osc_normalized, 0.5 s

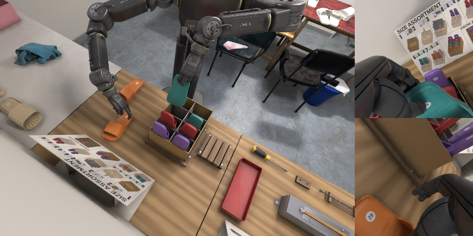R 515 -381 888, 16 -8 -98, 49 87 0, 81, tips 13 -8 104, 20 87 105, 5 86 105, -8 34 55, -18 32 50. L 520 -113 1163, -6 -11 -99, -94 35 2, 7, tips 12 -30 104, 21 -50 105, 5 -50 105, -9 -36 47, -19 -35 43. Base. Camera 1003 -183 1690, -51 9 -86, -1 99 11

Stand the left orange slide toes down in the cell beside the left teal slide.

[0.000, 0.000, 0.000, 0.000, 0.000, 0.000, -1.00, 0.000, 0.000, 0.000, 0.000, 0.000, 0.000, 0.000, 0.000, 0.000, 0.000, 0.000, 0.000, 0.000, 0.000, 0.000, -0.010, 0.001, -0.167, 0.094, -0.076, -0.155, 1.00, 0.000, 0.000, 0.000, 0.000, 0.000, 0.000, 0.000, 0.000, 0.000, 0.000, 0.000, 0.000, 0.000, 0.000, 0.000, 0.000, 0.000, 0.000]
